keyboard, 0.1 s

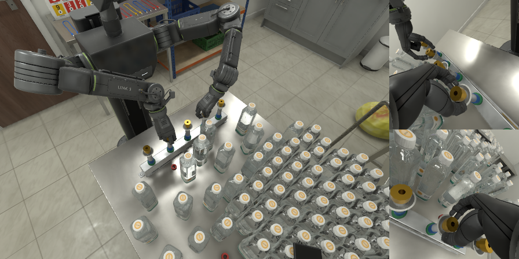R -89 656 422, -8 99 13, 52 15 -84, 36, tips 12 14 105, 20 63 105, 5 63 105, -8 34 52, -18 33 47. L 65 657 549, 13 99 8, 84 -15 52, 36, tips 13 -16 105, 20 -64 106, 6 -64 105, -8 -34 51, -18 -34 46. Base. Camera 823, 2 82 57, 100 -3 0

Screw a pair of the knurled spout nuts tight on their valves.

R> q12 ring 0 -1 1 little 0 0 1 L> q12
